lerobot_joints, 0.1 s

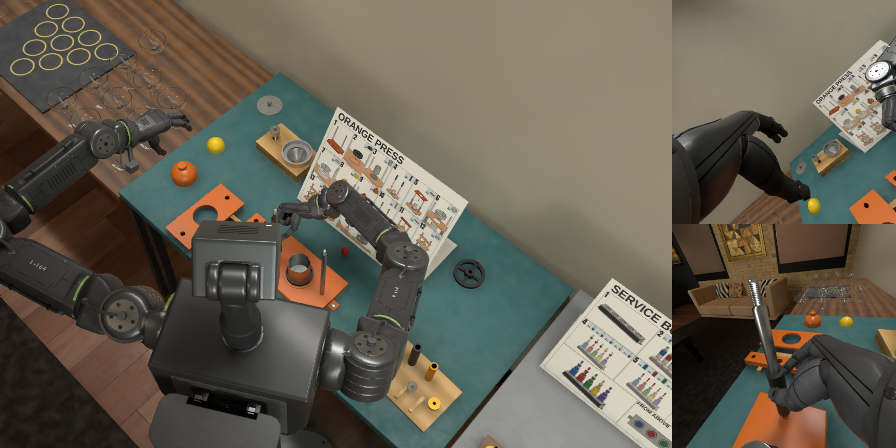R joints 64 13 -90 53 132 -55 -29, 502 61 124, -63 35 -69, 51 86 -3, 8, tips 13 24 104, 13 52 105, 6 37 53, -8 34 48, -18 34 43. L joints 119 83 -118 109 113 -28 -22, 545 305 377, 35 -25 -91, -74 52 -42, 67, tips 13 1 105, 20 -79 105, 6 -79 105, -9 -34 55, -18 -33 50. Torso joints 801. Base. Camera -341 -201 1622, 52 7 -85, 21 -98 5
{"right_j1.pos": 64.2, "right_j2.pos": 12.8, "right_j3.pos": -89.7, "right_j4.pos": 53.1, "right_j5.pos": 132.5, "right_j6.pos": -55.3, "right_j7.pos": -29.1, "right_grip.pos": 10, "right_thumb_x.pos": 13.1, "right_thumb_y.pos": 23.9, "right_thumb_z.pos": 104.1, "right_index_x.pos": 13.0, "right_index_y.pos": 52.1, "right_index_z.pos": 104.7, "right_middle_x.pos": 5.7, "right_middle_y.pos": 37.2, "right_middle_z.pos": 52.9, "right_ring_x.pos": -8.2, "right_ring_y.pos": 34.3, "right_ring_z.pos": 47.8, "right_little_x.pos": -18.1, "right_little_y.pos": 34.1, "right_little_z.pos": 43.4, "left_j1.pos": 118.7, "left_j2.pos": 83.0, "left_j3.pos": -118.5, "left_j4.pos": 108.7, "left_j5.pos": 113.2, "left_j6.pos": -28.2, "left_j7.pos": -22.5, "left_grip.pos": 83, "left_thumb_x.pos": 13.1, "left_thumb_y.pos": 0.5, "left_thumb_z.pos": 104.5, "left_index_x.pos": 20.3, "left_index_y.pos": -78.6, "left_index_z.pos": 105.4, "left_middle_x.pos": 5.5, "left_middle_y.pos": -78.6, "left_middle_z.pos": 105.5, "left_ring_x.pos": -8.7, "left_ring_y.pos": -34.1, "left_ring_z.pos": 55.0, "left_little_x.pos": -18.2, "left_little_y.pos": -32.8, "left_little_z.pos": 49.6, "t1.pos": 801.5, "forward.pos": 0.0, "left.pos": 0.0, "turn_left.pos": 0.0}

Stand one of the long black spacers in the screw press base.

{"right_j1.pos": 61.3, "right_j2.pos": 10.0, "right_j3.pos": -88.9, "right_j4.pos": 46.8, "right_j5.pos": 132.4, "right_j6.pos": -56.2, "right_j7.pos": -33.6, "right_grip.pos": 0, "right_thumb_x.pos": 13.9, "right_thumb_y.pos": 38.3, "right_thumb_z.pos": 99.4, "right_index_x.pos": 15.2, "right_index_y.pos": 38.9, "right_index_z.pos": 100.0, "right_middle_x.pos": 5.6, "right_middle_y.pos": 37.2, "right_middle_z.pos": 53.5, "right_ring_x.pos": -8.2, "right_ring_y.pos": 34.4, "right_ring_z.pos": 47.5, "right_little_x.pos": -17.9, "right_little_y.pos": 34.2, "right_little_z.pos": 43.5, "left_j1.pos": 118.7, "left_j2.pos": 83.0, "left_j3.pos": -118.5, "left_j4.pos": 108.7, "left_j5.pos": 113.2, "left_j6.pos": -28.1, "left_j7.pos": -22.4, "left_grip.pos": 83, "left_thumb_x.pos": 13.2, "left_thumb_y.pos": 1.1, "left_thumb_z.pos": 104.5, "left_index_x.pos": 20.3, "left_index_y.pos": -78.8, "left_index_z.pos": 105.4, "left_middle_x.pos": 5.5, "left_middle_y.pos": -78.8, "left_middle_z.pos": 105.5, "left_ring_x.pos": -8.7, "left_ring_y.pos": -34.1, "left_ring_z.pos": 55.2, "left_little_x.pos": -17.8, "left_little_y.pos": -33.0, "left_little_z.pos": 49.5, "t1.pos": 801.5, "forward.pos": 0.2, "left.pos": 0.1, "turn_left.pos": 0.0}
